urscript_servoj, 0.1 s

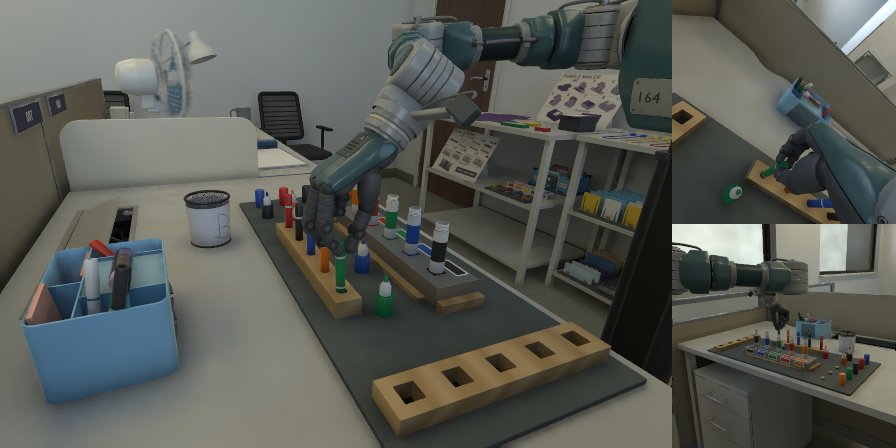R joints 85 27 -96 88 -130 67 -107, 646 -17 100, 0 0 -100, 100 -1 0, 4, tips 16 40 124, 22 59 123, 4 59 122, -10 40 66, -21 39 59. Torso joints 622. Base. Camera 840 393 304, -38 -85 -36, -92 40 3
servoj([1.4886, 0.4669, -1.6784, 1.5418, -2.2667, 1.1666, -1.8759])
rq_move(246)
set_thumb([0.016, 0.040, 0.124])
set_index([0.022, 0.059, 0.123])
set_middle([0.004, 0.059, 0.122])
set_ring([-0.010, 0.040, 0.066])
set_little([-0.021, 0.039, 0.059])
set_torso([0.622])
set_base([0.000, 0.000, 0.0000])

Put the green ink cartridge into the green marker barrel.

servoj([1.5406, 0.5025, -1.6552, 1.6041, -2.2191, 1.2174, -1.8898])
rq_move(255)
set_thumb([0.015, 0.053, 0.120])
set_index([0.021, 0.053, 0.121])
set_middle([0.004, 0.055, 0.120])
set_ring([-0.010, 0.040, 0.065])
